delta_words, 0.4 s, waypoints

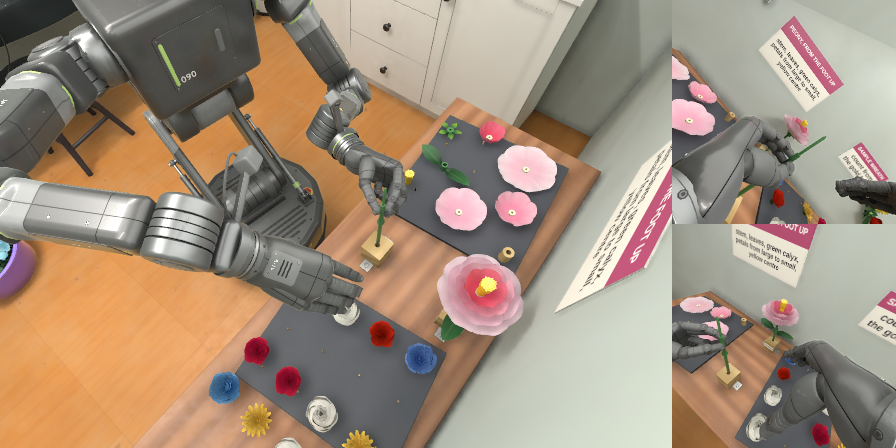R -47 524 198, 15 94 31, 90 0 -43, 96, tips 15 -12 123, 21 106 124, 4 106 125, -13 107 122, -28 104 102. L 55 558 316, -3 -1 -100, -100 1 3, 2, tips 15 -37 124, 24 -55 125, 6 -55 125, -10 -43 56, -22 -42 51. Base. Camera 747, -4 89 46, 100 5 0

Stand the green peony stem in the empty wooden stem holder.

R right 0 tipaway 0 L left 1 down 7 away 2 close 2t502483494i498508497m500508496r500500500l501501501 B500500500
